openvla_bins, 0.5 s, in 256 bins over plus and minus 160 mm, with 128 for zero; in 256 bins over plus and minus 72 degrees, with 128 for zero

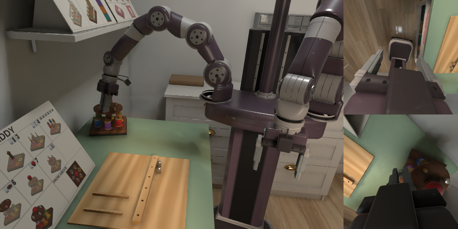R -302 -27 1131, -22 95 23, -68 -32 66, 16. L 281 145 675, -4 91 41, -93 -18 31, 94. Base. Camera 1377, 4 -91 -41

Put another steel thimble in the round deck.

108 113 155 129 121 124 1 128 128 128 128 128 128 255 128 128 128
